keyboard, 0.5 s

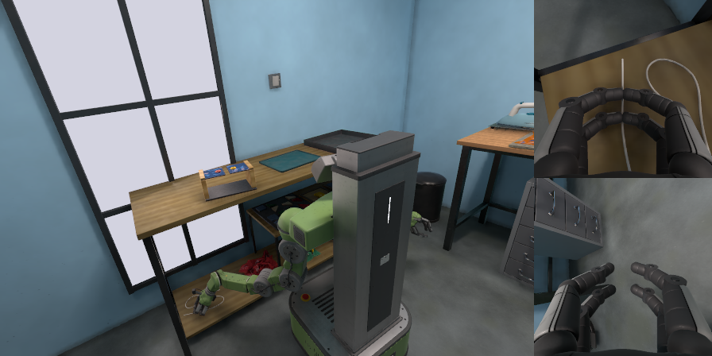R 833 958 1239, 66 72 -23, -75 58 -32, 22, tips 18 -19 147, 18 19 146, -18 19 146, -18 -19 146. L -524 1177 1010, -60 79 -8, -14 0 99, 0, tips 18 5 133, 18 -6 133, -18 -7 132, -18 6 132. Base. Camera 1290, -4 38 92, 99 11 0

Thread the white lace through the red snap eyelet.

L> d22 r67 s5 e1 thumb 0 -6 -4 index 0 8 -6 middle 0 9 -6 ring 0 -9 -6
